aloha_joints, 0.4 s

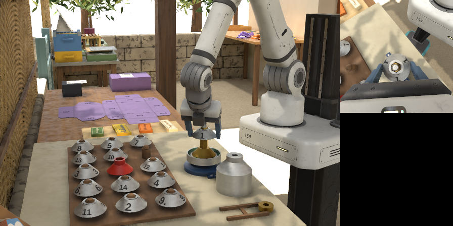R joints -9 24 125 -17 58 -19, 390 -2 106, -38 -32 -87, -65 76 1, 76. Torso joints 509. Camera 1128 961 511, -52 -81 -27, -84 54 -1
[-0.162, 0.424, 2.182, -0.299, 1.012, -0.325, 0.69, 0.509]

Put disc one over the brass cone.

[-0.162, 0.519, 2.194, -0.323, 0.906, -0.284, 0.60, 0.509]
